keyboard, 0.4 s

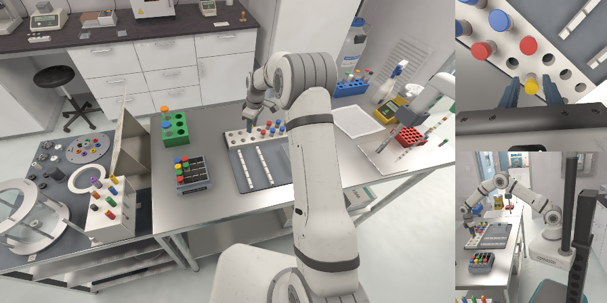R 106 641 660, 0 100 0, -52 0 -85, 37. Base. Head 13 51. Camera 700, 0 78 63, 100 0 0

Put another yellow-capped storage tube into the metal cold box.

> x20
